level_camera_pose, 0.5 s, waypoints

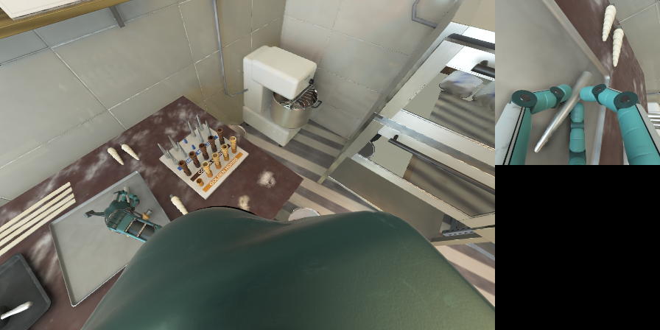R -559 731 258, -35 51 79, 69 -43 58, 14, tips 0 -17 152, 11 6 150, -14 8 152. Base. Camera 1534, 0 86 50, 100 0 0
R360683315465551579569457558014t500500500i500500500m500500500 B500500500

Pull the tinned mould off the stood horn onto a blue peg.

R360678316465551579569457558011t500503498m502498499
